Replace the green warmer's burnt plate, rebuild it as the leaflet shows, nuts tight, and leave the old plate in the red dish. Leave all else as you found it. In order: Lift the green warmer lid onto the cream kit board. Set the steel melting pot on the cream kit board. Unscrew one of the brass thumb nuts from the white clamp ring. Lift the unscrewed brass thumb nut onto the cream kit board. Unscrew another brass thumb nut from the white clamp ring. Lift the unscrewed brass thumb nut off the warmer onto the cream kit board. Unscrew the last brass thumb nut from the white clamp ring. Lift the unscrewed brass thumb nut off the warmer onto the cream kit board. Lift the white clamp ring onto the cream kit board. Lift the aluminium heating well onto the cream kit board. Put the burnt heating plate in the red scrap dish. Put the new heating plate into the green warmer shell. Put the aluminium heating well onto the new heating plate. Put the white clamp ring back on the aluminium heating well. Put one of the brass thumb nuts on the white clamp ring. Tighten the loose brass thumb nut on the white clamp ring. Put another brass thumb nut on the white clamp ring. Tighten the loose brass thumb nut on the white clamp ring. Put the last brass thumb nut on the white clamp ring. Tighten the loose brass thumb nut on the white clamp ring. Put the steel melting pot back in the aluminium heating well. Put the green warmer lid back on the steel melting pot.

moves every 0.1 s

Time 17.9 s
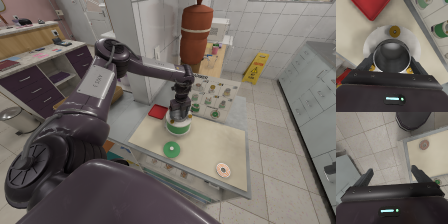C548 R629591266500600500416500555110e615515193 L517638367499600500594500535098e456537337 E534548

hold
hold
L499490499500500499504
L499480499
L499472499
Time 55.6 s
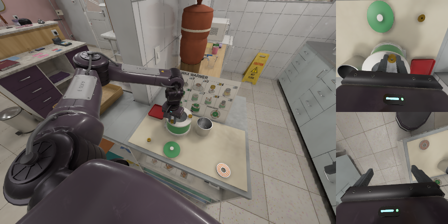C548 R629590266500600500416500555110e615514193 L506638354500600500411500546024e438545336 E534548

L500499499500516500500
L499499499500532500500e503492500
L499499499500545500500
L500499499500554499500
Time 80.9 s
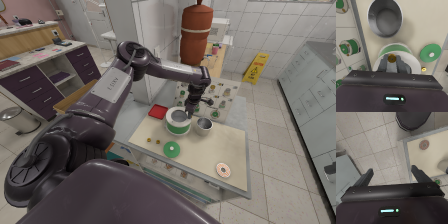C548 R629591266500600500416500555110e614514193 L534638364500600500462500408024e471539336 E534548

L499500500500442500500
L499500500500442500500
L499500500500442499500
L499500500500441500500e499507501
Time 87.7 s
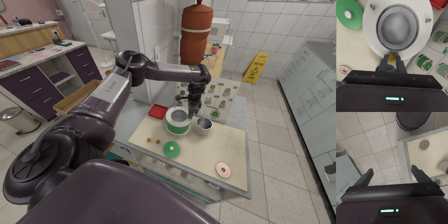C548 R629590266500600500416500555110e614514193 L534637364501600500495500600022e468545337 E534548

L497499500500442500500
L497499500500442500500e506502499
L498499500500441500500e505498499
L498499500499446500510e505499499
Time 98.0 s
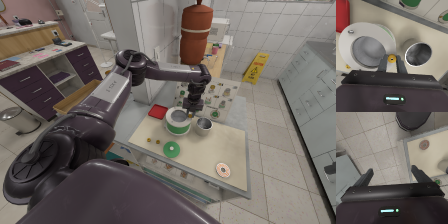C548 R629591266500600500416500555110e614514193 L534637364500600500600500494024e469544337 E534548

L498499500500442500500
L498499500500442500500e505502499
L498499500500442500500e504497499
L498499500500442500500e505499499
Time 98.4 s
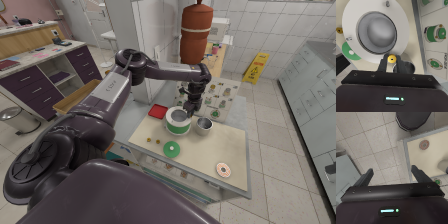C548 R629590266500600500416500555110e614514193 L534637364500600500567500574024e469544337 E534548

L498499500500441500500e505499499
L498499500500441500500e505500499
L498499500500442500500e503504500
L498499500500442500500e505501499
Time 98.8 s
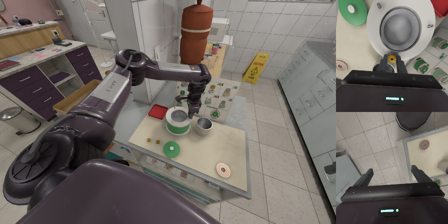C548 R629591266500600500416500555110e614514193 L534637364500600500483500599024e469545337 E534548

L498499500500442500500
L498499500500442500500e505501499
L498499500500446500500
L499498500500467500500
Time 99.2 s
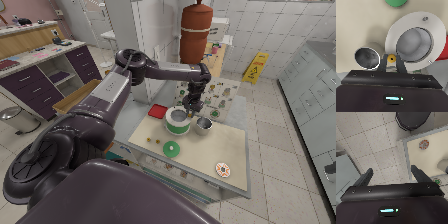C548 R629590266500600500416500555110e614514193 L534637365500600500414500551024e469545337 E534548

L498497500500489500500
hold
hold
hold
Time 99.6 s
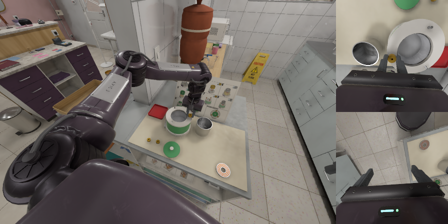C548 R629590266500600500416500555110e614514193 L534636364500600499409500542024e469545337 E534548

L499490499e503489498
L500482498e504482497
L505482493501503500500e507487497
L513489485500507500500e513493496
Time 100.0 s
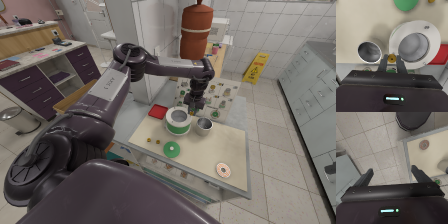C548 R629590266500600500416500555110e614514193 L536630363500600500411500545024e469540336 E534548

L524500476500511500500
L532509469500515500500
L537516464500517500500
L538521463500518500500
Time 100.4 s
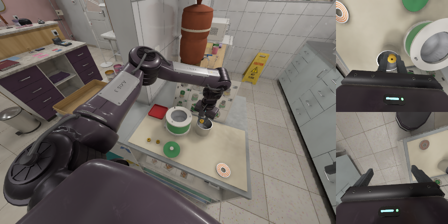C548 R629590266500600500416500555110e614514193 L551635349500600500424500565024e480541333 E534548

L537525463500518499500e541514483
L535528465500517499500e539515481
L533532467500516499500e538524478
L530535470500515499500
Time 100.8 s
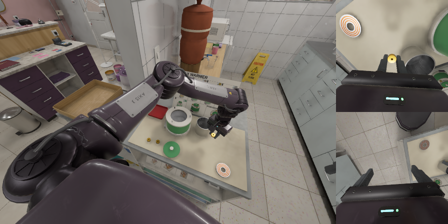C548 R629590266500600500416500555110e614514193 L567649334500600500443500582024e497548326 E534548

L524536476500512500500
L517534483500508500500
L509529490501505499500
L502522496
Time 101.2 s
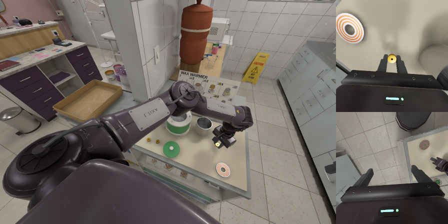C548 R629590266500600500416500555110e613514194 L574662328500600500452500588024e508559316 E534548

L498515499
L497510499500500500512
L498504500
hold
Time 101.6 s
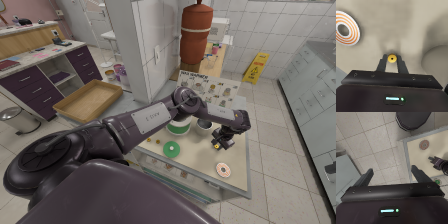C548 R629590266500600500416500555110e614514193 L575667328500600500453500588035e509563314 E534548

L498499499
hold
hold
hold
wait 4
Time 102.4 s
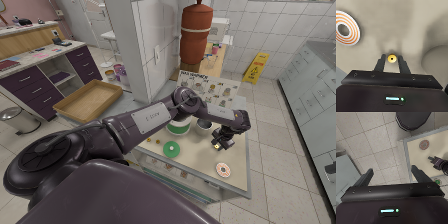C548 R629590266500600500416500555110e614514194 L575667328500600500453500588036e509563314 E534548

L497489499
L497478500500500499536
L493467503500502499500
L487459506499504500500e489471515
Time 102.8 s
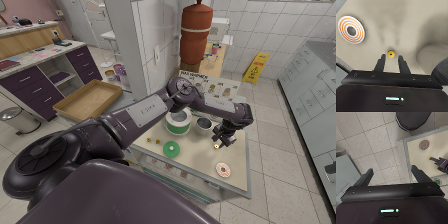C548 R629590266500600500416500555110e614514194 L573656329500600500455500589036e506557319 E534548

L477455514499506500500e479466519
Re501500503 L468456520500509500500e471467521
L461463526500512500500
L456469528500514501500
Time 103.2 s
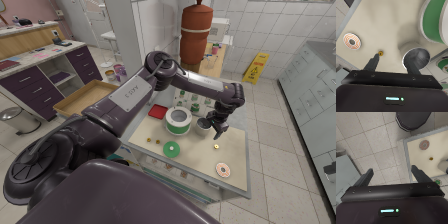C548 R629591266500600500416500555110e614514193 L559639338501600500469500595072e492543329 E534548

L454472531500514501500
L452479531499515501500e462480511
L452483531499515500500e462481508
L451486532500515500500
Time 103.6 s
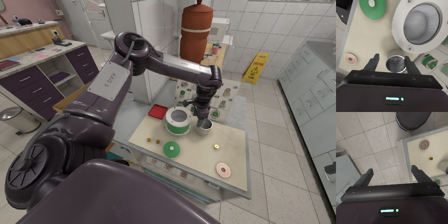C548 R629590266500600500416500555110e614514193 L538630352500600500491500600072e473533334 E534548

L452491532500515500500
L454496531500515500500
L461502526500512501500
L469507519500509501500e484508503
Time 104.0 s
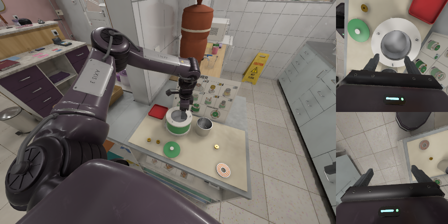C548 R629590266500600500416500555110e615514193 L522629364500600500510500599072e458530336 E534548

L481509511501506500500e491510503
L491510505e498508502
L496506501500501500500
hold
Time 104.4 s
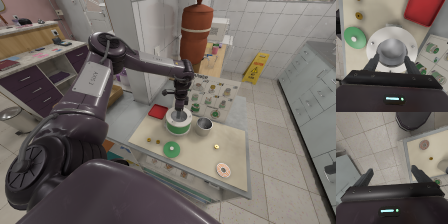C548 R629590266500600500416500555110e615514193 L516633367500600500516500599072e454533336 E534548

hold
hold
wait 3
L501500499
hold
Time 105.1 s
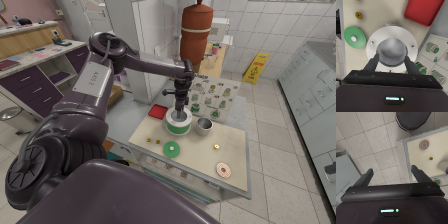C548 R629590266500600500416500555110e615514193 L517633367500600500516500599072e455533336 E534548

hold
hold
hold
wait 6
L499506499
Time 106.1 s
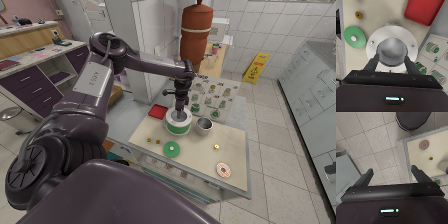C548 R629590266500600500416500555110e615514193 L517633367500600500516500599072e455533336 E534548

L499512499
L499514500
L499512500e505510502
L499509499e503511502
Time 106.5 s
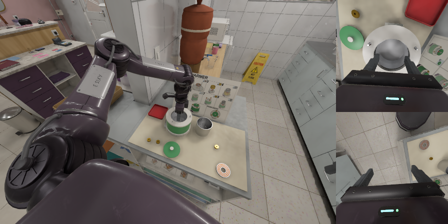C548 R629590266500600500416500555110e614514193 L517639367500600500516500599072e456537337 E534548

L499507499500500500517e502511502
Le503507501
hold
hold
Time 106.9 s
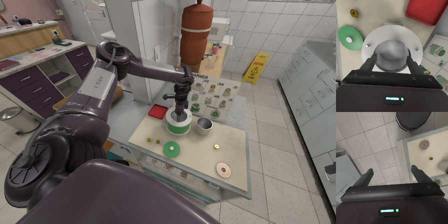C548 R629590266500600500416500555110e615514193 L517640367500600500516500599085e456539338 E534548

hold
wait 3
L499490499
L499481498
L500475497
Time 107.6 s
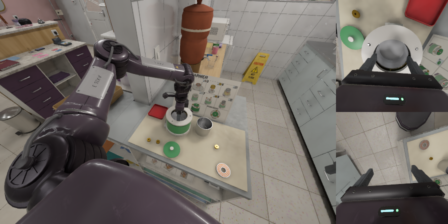C548 R629590266500600500416500555110e614514193 L517637367500600500516500599085e455537337 E534548

L502474493
L509478482
L516486469
L524494458
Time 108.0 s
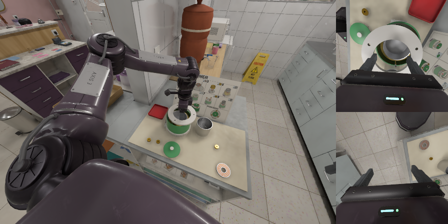C548 R629590266500600500416500555110e615514193 L522628359500600500516500599085e455534336 E534548

L528500452e523499499
L529509450e528502499
L528516451
L525526455
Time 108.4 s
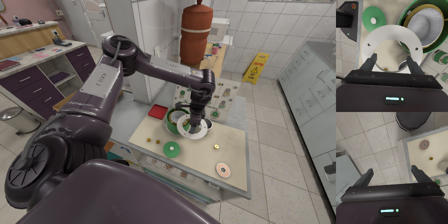C548 R629591266500600500416500555110e614514193 L534632339500600500516500599085e465535336 E534548

L522533460
L517541467
L514547474e528527495
L508547483e523528494
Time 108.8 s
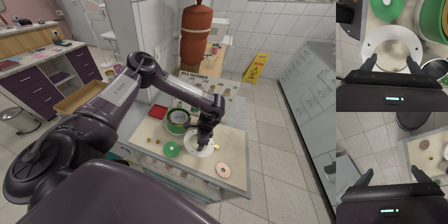C548 R629591266500600500416500555110e614514193 L543651324500600500516500599085e479547335 E534548

Re500500505 L504542490e517526494
L500534495
L499524499
L498516500
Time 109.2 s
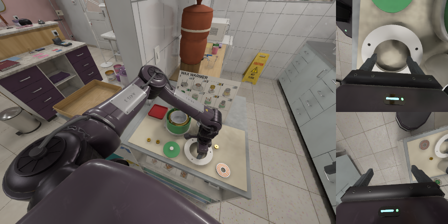C548 R629591266500600500416500555110e614514193 L545666321500600500516500599085e484556333 E534548

L498509500500501500490
L499504500500500500490
L499500499500500499490
hold
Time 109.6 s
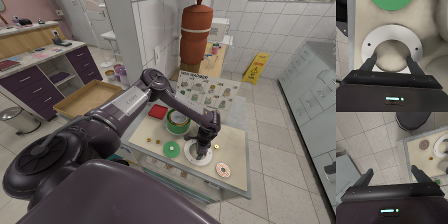C548 R629591266500600500416500555110e614514193 L545669321500600500516500599085e484558333 E534548

hold
L498499501500500500495
hold
hold
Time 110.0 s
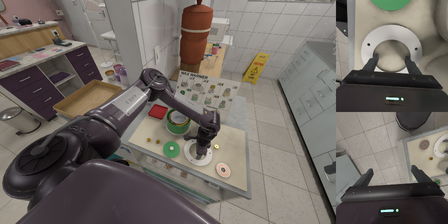C548 R629591266500600500416500555110e614514193 L545669321500600500517500599072e484557333 E534548

hold
L499500499
hold
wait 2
L498491500
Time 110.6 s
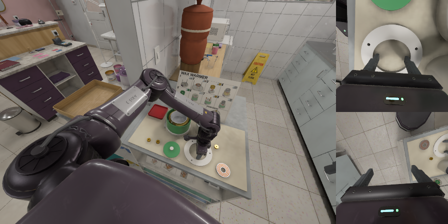C548 R629591266500600500416500555110e614514193 L545669321500600500517500599072e484558333 E534548

L498481500
L498470501
Re500499505 L496462503e494476503
L493455510
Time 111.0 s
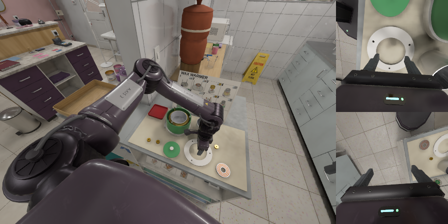C548 R629591266500600500416500555110e614514193 L544654322500600500517500599072e481550334 E534548

L489452516
L484455524
L480461530
L476468536
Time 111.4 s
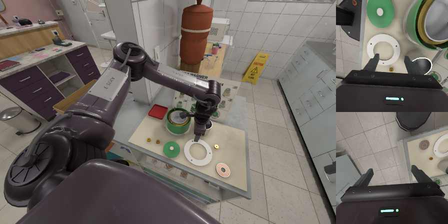C548 R629591266500600500416500555110e614514193 L537635334501600500517500599072e469539336 E534548

L475474540e476485501
L473481543500499501500e479488500
L472487544e481493500
L473494543e485497500
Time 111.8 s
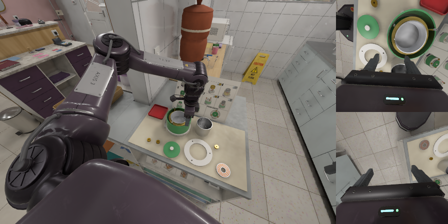C548 R629591266500600500416500555110e615514193 L526628353500600499516501599072e458534337 E534548

L475500540501500500500
L479506532
L484510524
L490511514
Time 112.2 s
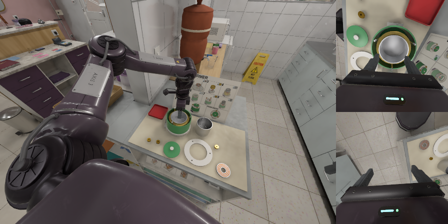C548 R629590266500600500416500555110e615514193 L518631366500600500516500599072e454535337 E534548

L495509505
L498505501
hold
hold
hold
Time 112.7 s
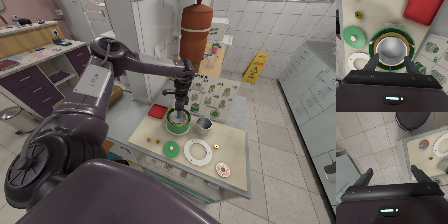C548 R629590266500600500416500555110e615514193 L517633367500600500516500599072e454536337 E534548

hold
L499506499
L499513499
L499518499
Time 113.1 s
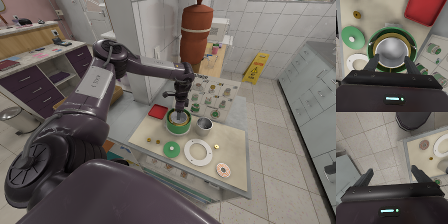C548 R629590266500600500416500555110e615514193 L517637367500600500516500599072e455538337 E534548

L499519499
L499516499
L499511499
L499508499
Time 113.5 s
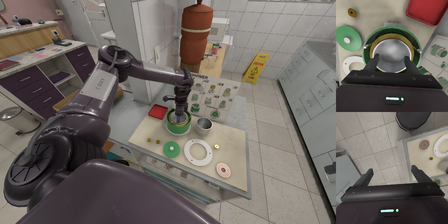C548 R629590266500600500416500555110e615514193 L517644367500600500516500599072e456542338 E534548

L498507499500500500513
hold
hold
hold
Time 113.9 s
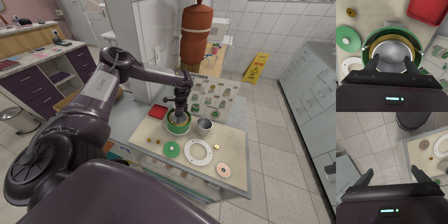C548 R629590266500600500416500555110e615514193 L517645367500600500516500599076e456543338 E534548

hold
hold
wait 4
L499490499e503493499
L499481499
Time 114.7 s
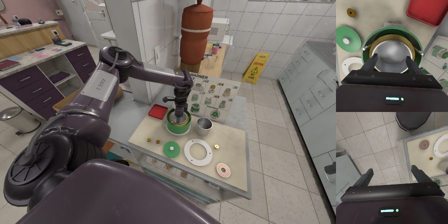C548 R629590266500600500416500555110e615514193 L517644367500600500516500599081e456541338 E534548

L500472499
L499468499
L499466499
L499467499
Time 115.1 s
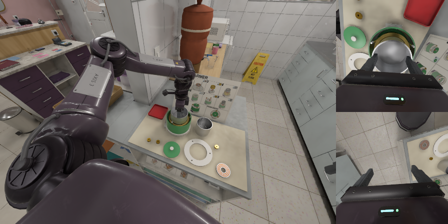C548 R629590266500600500416500555110e615514193 L517631367500600500516500599081e454535337 E534548

L498469499
L495471498
L484474497e487487496
L471477495e475488494
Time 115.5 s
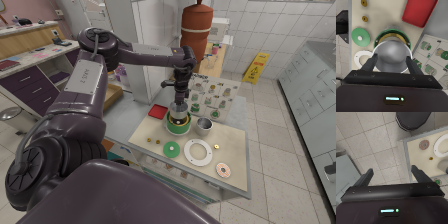C548 R629591266500600500416500555110e614514193 L514619367500600500516500599081e449530335 E534548

L457483493e462493492
L447491492
L444505492
L448519492
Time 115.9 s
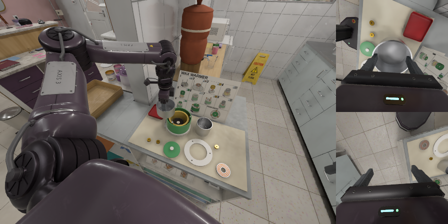C548 R629590266500600500416500555110e615514193 L493616364500600500516500599081e429530330 E534548

L457532493
L467543494
L476550495
L484551497500500500500
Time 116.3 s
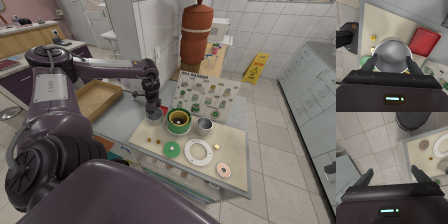C548 R630590266500600500416500555110e615514193 L478634361500600500516500599081e418540327 E534548

L490547498e501523504
L494541498e504522505
L497532498e507517505
L500523499e508512505
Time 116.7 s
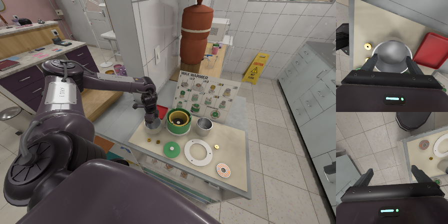C548 R630591266500600500416500555110e615514193 L475654361500600500516500599081e418548328 E534548

L501514498e505508504
L500508499500500500490
hold
hold
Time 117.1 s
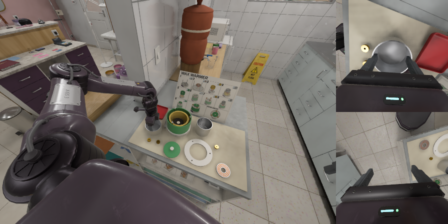C548 R629591266500600500416500555110e615514193 L475659361500600500516500599081e419551329 E534548

hold
hold
hold
hold
hold
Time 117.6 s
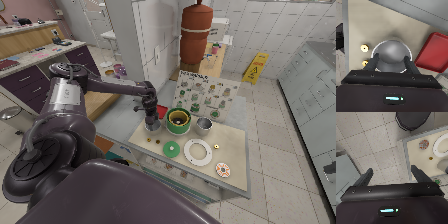C548 R629591266500600500416500555110e615514193 L475659361500600500516500599071e419551329 E534548

L500490498
L500480499500500500506
L502469500
L507462500
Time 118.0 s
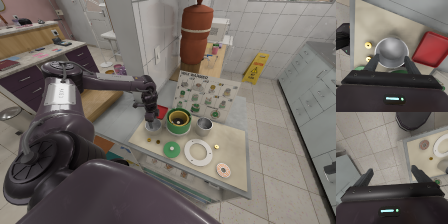C548 R630591266500600500416500555110e615514193 L476648361500600500516500599071e417549328 E534548

L520458501
L533459503500500500500
L545466505e538480516
L552475507e550476517
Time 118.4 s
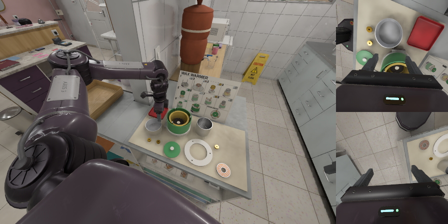C548 R630591266500600500416500555110e615514194 L492632363500600500516500599077e426542332 E534548

L554484507e554484515
L552492506e551492511
L543500505
L533506503
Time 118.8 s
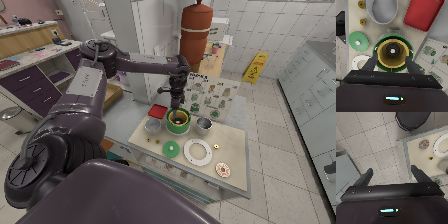C548 R629591266500600500416500555110e614514193 L513630366500600500516500599077e446538337 E534548

L520510502
L508510501
L501505500
L499501499
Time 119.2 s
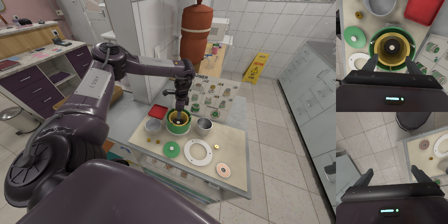C548 R629590266500600500416500555110e615514193 L517633367500600500516500599077e453540337 E534548

hold
hold
hold
L499507500
L499515500
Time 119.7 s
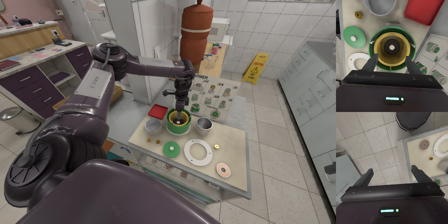C548 R629591266500600500416500555110e615514193 L517635367500600500516500599077e453540338 E534548

L498521499
L498523499
L499524499
L499524499
